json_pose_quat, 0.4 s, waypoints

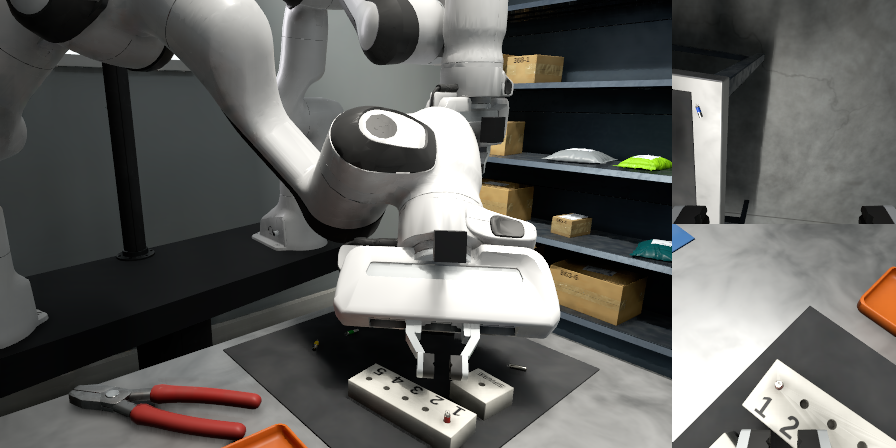R 786 -152 46, 41 -61 -67, -84 -55 -1, 14. L 621 182 165, 0 0 -100, 0 100 0, 80. Camera 966 -485 270, -65 71 -26, 74 68 0
{"right": {"position": [0.786, -0.152, 0.046], "rotation": [0.187, 0.804, -0.437, 0.359], "gripper": 0.014}, "left": {"position": [0.621, 0.182, 0.165], "rotation": [0.000, 0.001, 1.000, 0.000], "gripper": 0.080}}

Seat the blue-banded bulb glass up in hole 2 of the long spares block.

{"right": {"position": [0.741, -0.093, 0.045], "rotation": [0.200, 0.683, -0.664, 0.230]}, "left": {"position": [0.592, 0.262, 0.166], "rotation": [0.000, 0.000, 1.000, 0.000]}}
